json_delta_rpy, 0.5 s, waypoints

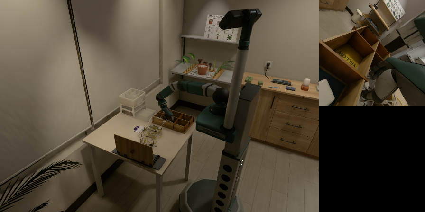R 550 -137 29, 2 14 -99, -100 7 -1, 41, tips 15 19 123, 23 77 123, 6 73 125. Base. Camera -329 1239 1151, 50 -70 -51, -82 -58 0

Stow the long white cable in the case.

{"arm": {"position": {"x": 10.5, "y": -0.4, "z": 29.7}, "rotation": {"roll": 0.0, "pitch": 0.0, "yaw": 0.5}, "grip": 0.15, "thumb": {"thumb_x": 1.1, "thumb_y": 20.1, "thumb_z": -2.2}, "index": {"index_x": 0.1, "index_y": -6.9, "index_z": 1.5}, "middle": {"middle_x": 0.2, "middle_y": -7.7, "middle_z": -1.6}}, "base": {"forward": 0.1, "left": 0.0, "turn_left": 0.0}}
